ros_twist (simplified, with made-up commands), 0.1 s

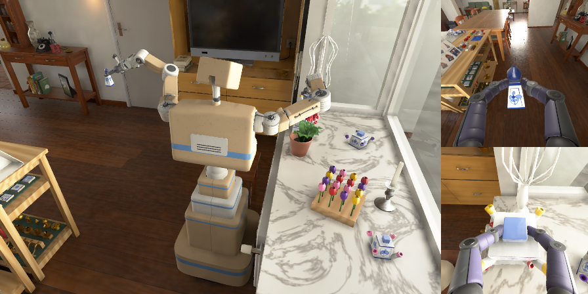R 635 -464 271, 76 -2 -65, -2 -100 1, 33, tips 0 -24 146, 0 26 146. L 319 824 432, -2 90 -43, 100 3 0, 16, tips 0 17 145, 0 -15 146. Base. Camera -1258 -411 1110, 79 24 -56, 28 -96 -2

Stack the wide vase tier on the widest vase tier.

right_twist: {linear: {x: 0.011, y: 0.029, z: -0.063}, angular: {x: 0.02, y: 0.04, z: 0.04}}
right_gripper: {position: 0.018}
right_thumb: {thumb_x: 0.000, thumb_y: 0.000, thumb_z: 0.000}
right_index: {index_x: 0.000, index_y: 0.000, index_z: 0.000}
left_twist: {linear: {x: 0.000, y: 0.000, z: 0.000}, angular: {x: 0.00, y: 0.00, z: 0.00}}
left_gripper: {position: 0.001}
left_thumb: {thumb_x: 0.000, thumb_y: 0.000, thumb_z: 0.000}
left_index: {index_x: 0.000, index_y: 0.000, index_z: 0.000}
cmd_vel: {linear: {x: 0.000, y: 0.000}, angular: {z: 0.00}}
